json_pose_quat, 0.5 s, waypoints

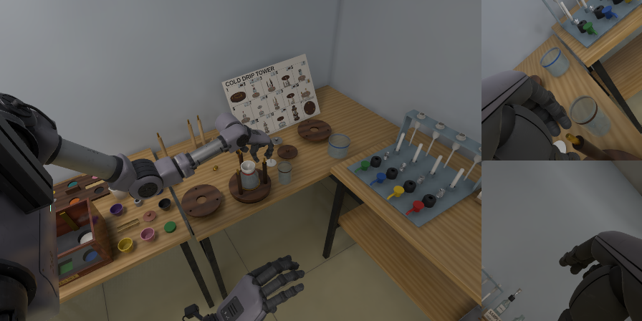R 400 -185 339, 87 -8 -49, 50 20 84, 96, tips 15 -12 123, 26 105 124, 5 106 125, -16 106 122, -40 102 103. L 650 313 178, 4 3 -100, -100 1 -4, 28, tips 15 -26 125, 22 -68 126, 5 -69 125, -11 -40 65, -27 -38 58. Base. Camera 267 -386 925, 28 67 -69, 88 -47 -10
{"right": {"position": [0.400, -0.185, 0.339], "rotation": [0.410, 0.561, 0.657, 0.291], "gripper": 0.096, "thumb": [0.015, -0.012, 0.123], "index": [0.026, 0.105, 0.124], "middle": [0.005, 0.106, 0.125], "ring": [-0.016, 0.106, 0.122], "little": [-0.040, 0.102, 0.103]}, "left": {"position": [0.650, 0.313, 0.178], "rotation": [0.024, -0.702, 0.712, -0.004], "gripper": 0.028, "thumb": [0.015, -0.026, 0.125], "index": [0.022, -0.068, 0.126], "middle": [0.005, -0.069, 0.125], "ring": [-0.011, -0.040, 0.065], "little": [-0.027, -0.038, 0.058]}, "base": [0.000, 0.000, 0.000]}

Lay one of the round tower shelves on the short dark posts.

{"right": {"position": [0.399, -0.185, 0.339], "rotation": [0.410, 0.562, 0.657, 0.291]}, "left": {"position": [0.564, 0.371, 0.172], "rotation": [0.021, -0.646, 0.763, 0.005], "gripper": 0.067, "thumb": [0.015, -0.004, 0.125], "index": [0.024, -0.089, 0.126], "middle": [0.005, -0.089, 0.125], "ring": [-0.012, -0.040, 0.065], "little": [-0.027, -0.038, 0.060]}}
